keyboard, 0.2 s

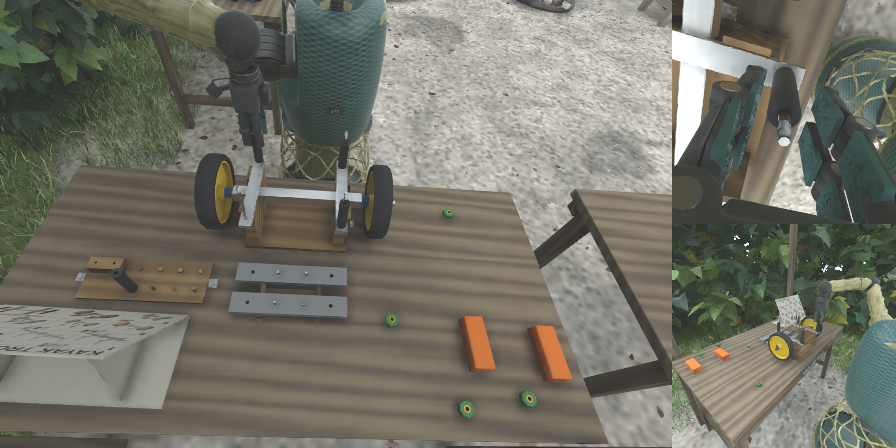R -164 537 646, 1 100 0, 2 0 100, 38. Base. Camera 768, 6 82 57, 100 -8 0

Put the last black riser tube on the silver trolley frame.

> a2 r25 s2
